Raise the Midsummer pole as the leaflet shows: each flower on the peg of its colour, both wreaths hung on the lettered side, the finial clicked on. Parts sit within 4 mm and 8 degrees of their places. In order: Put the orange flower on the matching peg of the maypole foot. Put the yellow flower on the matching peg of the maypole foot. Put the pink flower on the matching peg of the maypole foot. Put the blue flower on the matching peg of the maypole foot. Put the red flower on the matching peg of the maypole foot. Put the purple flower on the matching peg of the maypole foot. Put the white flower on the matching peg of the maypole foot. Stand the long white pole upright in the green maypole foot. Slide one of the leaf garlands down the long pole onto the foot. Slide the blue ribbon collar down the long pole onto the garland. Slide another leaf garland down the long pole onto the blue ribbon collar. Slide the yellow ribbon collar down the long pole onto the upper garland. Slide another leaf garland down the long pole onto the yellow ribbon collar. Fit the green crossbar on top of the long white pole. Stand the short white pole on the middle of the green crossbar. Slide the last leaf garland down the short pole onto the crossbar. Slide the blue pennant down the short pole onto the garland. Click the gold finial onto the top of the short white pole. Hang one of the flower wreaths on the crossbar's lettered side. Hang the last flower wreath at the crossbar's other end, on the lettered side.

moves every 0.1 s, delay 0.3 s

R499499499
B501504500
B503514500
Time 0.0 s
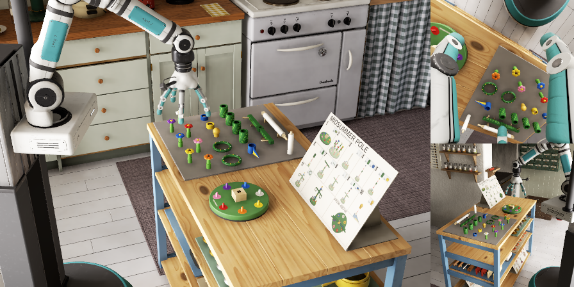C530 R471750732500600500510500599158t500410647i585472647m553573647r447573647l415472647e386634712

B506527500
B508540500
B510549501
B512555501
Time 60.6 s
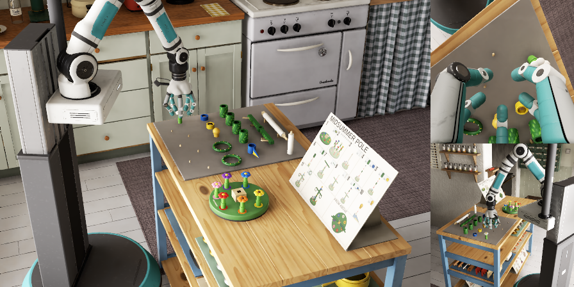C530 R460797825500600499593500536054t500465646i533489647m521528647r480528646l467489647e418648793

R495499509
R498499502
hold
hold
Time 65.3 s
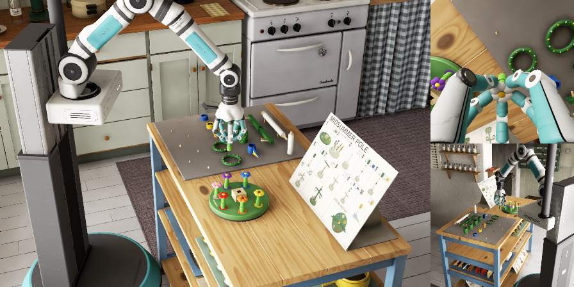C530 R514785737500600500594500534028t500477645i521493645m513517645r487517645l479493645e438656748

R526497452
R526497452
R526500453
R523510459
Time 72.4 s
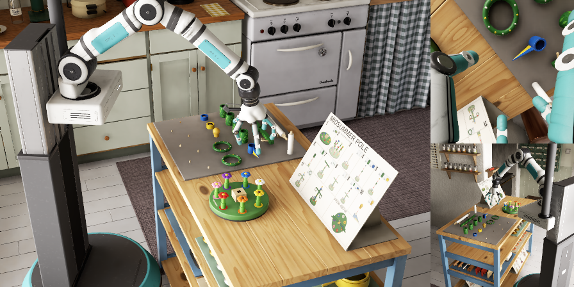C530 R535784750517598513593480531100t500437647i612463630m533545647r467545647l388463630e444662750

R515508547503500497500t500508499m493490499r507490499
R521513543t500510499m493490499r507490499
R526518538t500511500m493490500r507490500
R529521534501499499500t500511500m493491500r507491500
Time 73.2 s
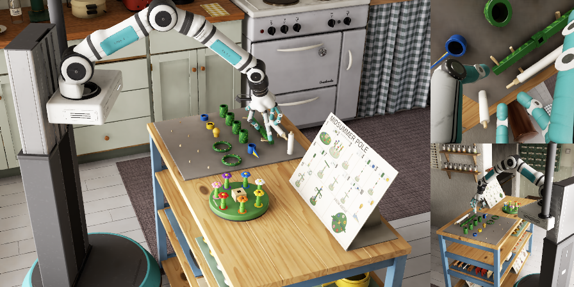C530 R553795789522596519591473530049t500461647i612463630m517524647r483524647l388463630e454679767

R506503506t500512495i498501502m492489495r508489495l502501502
R501500501t500502500i501500499m500500499r500500499l500500499
Rt500503499i500500499m499499499r501498499l500500499
Rt500507497i498501501m497496497r503496497l503501502
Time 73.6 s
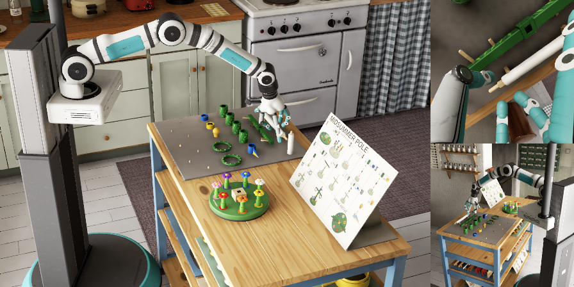C530 R561801796522596519591473530035t500471645i612463630m514519646r486519646l388463630e458690770

Rt500499502i503499497m502503502r497503502l498499499
Ri502499498l499500500
R499498498t500495503i505498495l498499498
Rm502503501
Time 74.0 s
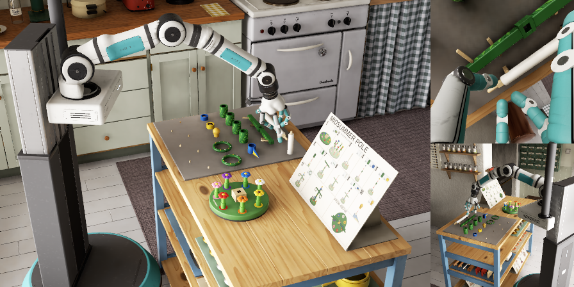C530 R561801796523596519591472530025t500478643i608465634m512516644r488516644l389464631e459690770

hold
Ri503499498r500501500
hold
Ri503499497
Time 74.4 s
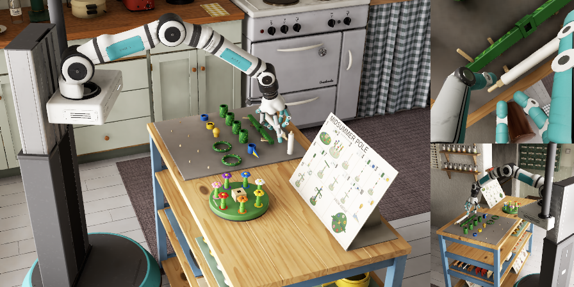C530 R561800795523596519591472530037t500473646i610464632m516522647r484521647l388463629e458690770

R499500503
R499503512i501500499
R500507522
R501510531
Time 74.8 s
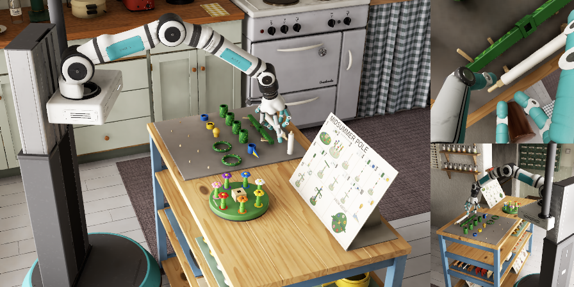C530 R561801796523595519591472530038t500473646i612463629m516522647r484522647l387463629e459691770

R501514531
R502517520
R503517509
R503515503
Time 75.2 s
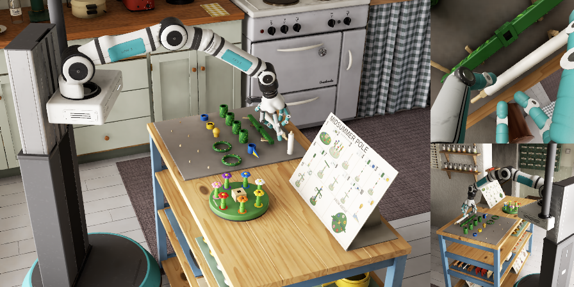C530 R562806808522596519591473530038t500473646i612463629m516522647r484522647l387463629e460698776

R502510502
R500504501
hold
hold
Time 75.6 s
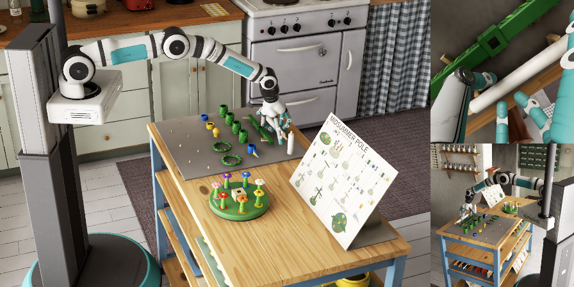C530 R564813811523596519591472530038t500473646i612463629m516522647r484522647l387463629e461707778

R498499499t500501500m499499500r501498500
Rt500505500m497496500r503496500
R498499499r503496500
Rt500505500m497496500r503496500
Rt500505500m497496500r503496500
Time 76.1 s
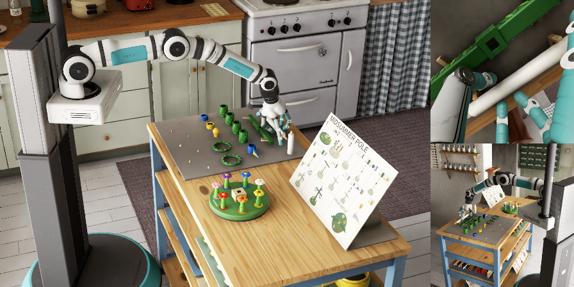C530 R564813811523596519591472530037t500474646i612463629m515522647r485521647l387463629e461707778

Rt500504500m497496500r503496500
Rt500505500m497495500r503495500
Rt500499500m497495500r500499500
Rt500506497i499500501m497495497r504495497l501501501
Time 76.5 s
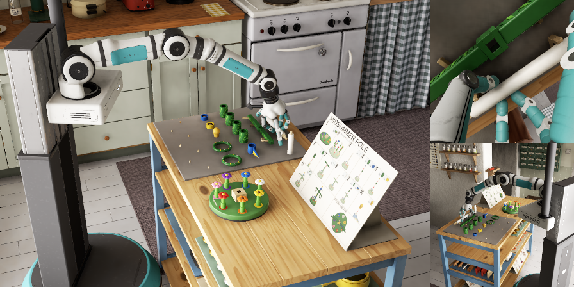C530 R564813811523596519591472530025t500480647i612463629m512517647r488517647l387463629e461707778

Rt500514492i495502504m494491493r507490493l503501503
Rt500519488i494502505m491487490r510486490l505502505
Rt500518489i494502505m492487491r507487491l506502505
Rt500518490i494502505m495487493r505486493l506502505
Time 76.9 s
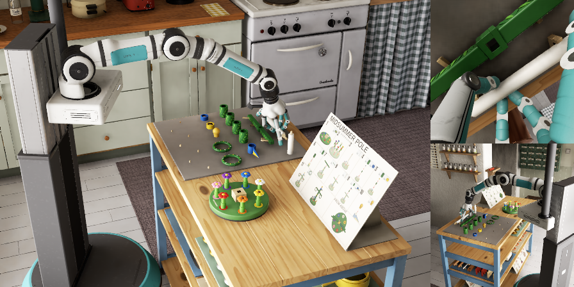C530 R564813811523595519591472530020t500481646i611464630m510515647r491515646l388464630e461707778

R499497499i494502505m496486493r503486493l506502505
R499489499i494502504m497486493l506502504
R498478499499500500500i494502504l506502504
R497464496498500499500t500518489i494502504r503486493l506502504
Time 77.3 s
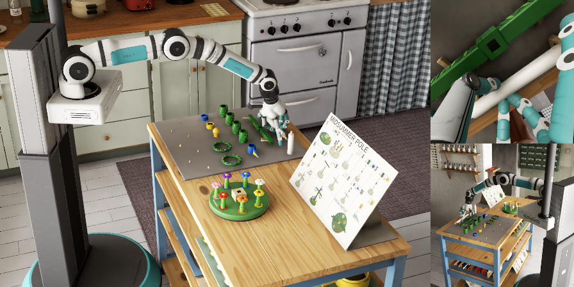C530 R564813811523596519591472530017t500482646i604466637m507514645r493514645l395466636e461707778

R495455492496500499500i493502504m498486493r502486493l507502504
R491456482491501497500i493502504l507502504
R486464473485501496500i494502503l507502504
R483471468482501495500i495502503m498486493r501485493l506502503
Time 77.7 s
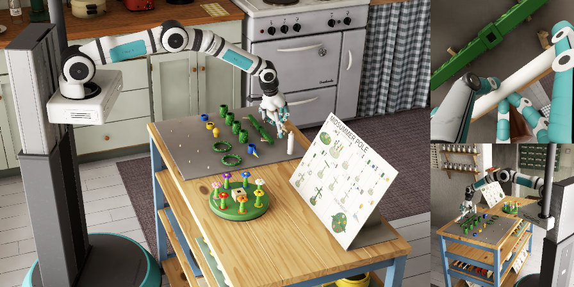C530 R563799810524596516591472531017t500482646i597469641m507514645r493514645l402468640e458695778

R483476466482501495500
R483479466482501495500
R483479466481501494500m499485493r500485493
R483479466481501494500
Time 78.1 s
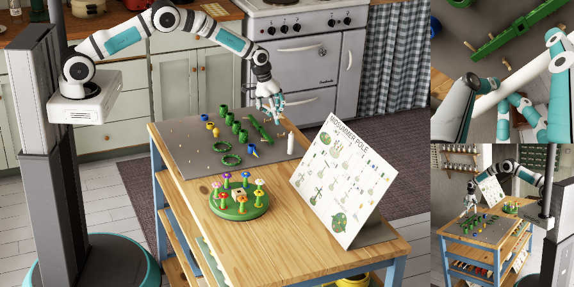C530 R556786796530595492589474537017t500482646i590471645m508514645r492514645l410471644e451676778

R483478466481502495500
R484479466481502495500m501485494r500485494
R484479466481501494500
R483479466481501494500
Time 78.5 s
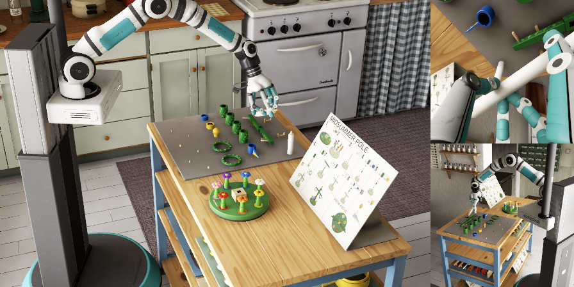C530 R549777781537586466588479542017t500482646i589471645m507513645r492513645l411471645e444666778

R483479466481502494500m501485493r498485493
R483480465481502494500
R484480464481501494500
R483481461481501494500t500520488m502486494r497486494
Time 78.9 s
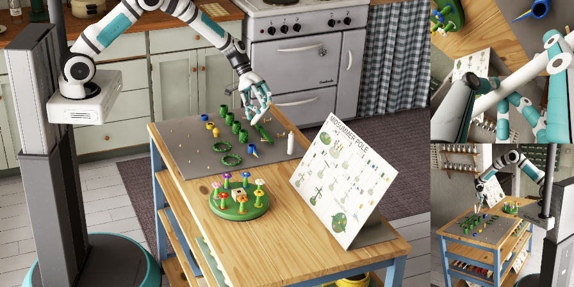C530 R541768766543570443587484546017t500481646i589471645m508513646r492513646l411471645e439659777

R482483457482502494500
R482487452483502495500
R483490448485501496500
R484495447487501496500m504486495r496486495
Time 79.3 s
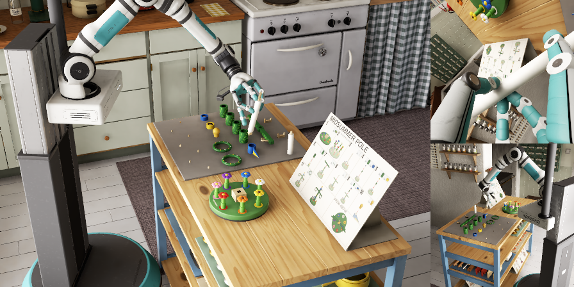C530 R534759749547548426587490548017t500481647i589471645m508513645r492513645l411471645e436656775

R485499446489501496500
R486501446491501497500
R486502446492501497500
R485502446492501497500
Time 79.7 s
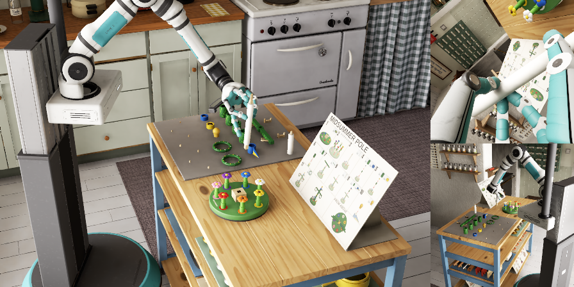C530 R527756726548530417587495549017t500481647i589471645m508513645r492513645l411471645e437655767

R485502447492500498500
R487509451492500498500t500521487m505486494r495486495
R489516458493501498500
R493520476
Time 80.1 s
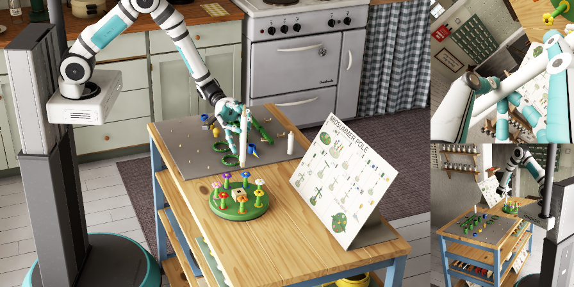C530 R520757702548518414587499549017t500481647i589471645m508513645r491513645l411471645e440657756

R497520492499500499500
R498512499
hold
R499499500
